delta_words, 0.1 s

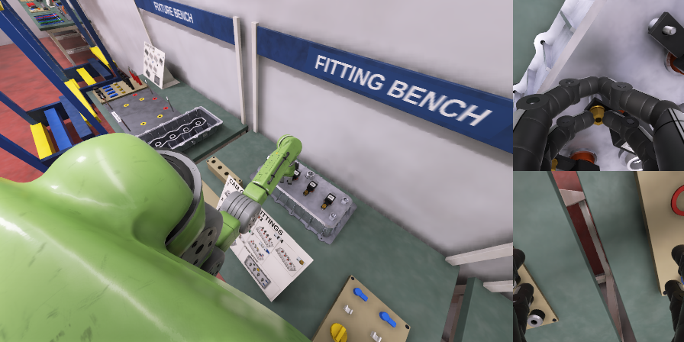R 460 639 -287, 0 100 0, -45 0 89, 126, tips 18 -74 147, 18 74 147, -18 74 147, -18 -74 147. L 148 708 485, 10 99 10, 17 -11 98, 0, tips 19 4 145, 18 -5 145, -18 -11 145, -18 11 147. Base. Head 38 53. Camera 806, 0 80 60, 100 0 0

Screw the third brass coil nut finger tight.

R right 0i500500500m500500500 L right 4 up 2 away 8 tipaway 3 cw 29 tipleft 3t500479487i500531478m500533480r500465478 B500500500 E499500
